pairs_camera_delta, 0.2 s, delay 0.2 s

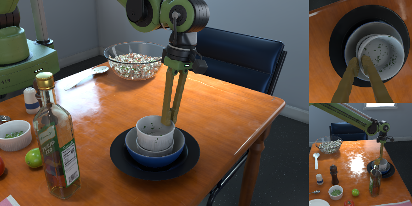R 37 39 765, -14 91 38, -73 16 -67, 3. Camera 523, 0 -87 -49

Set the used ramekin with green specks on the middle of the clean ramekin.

position x=-1 y=+0 z=-1 rotation rx=+0.2 ry=+0.0 rz=+0.1 grip=+26
